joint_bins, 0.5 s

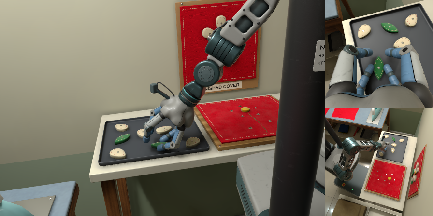R joints 33 -100 30 118 -10 -5 121, 343 395 20, 8 62 -78, 64 -63 -44, 49, tips 0 -35 156, 35 0 157, 0 33 156, -32 0 156. Torso joints 538. Camera -361 307 409, 92 8 -38, 5 -100 -8

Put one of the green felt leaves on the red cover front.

129 128 114 130 128 140 130 79 128 128 128 128 128 128 128 127 128 128 128 128 128
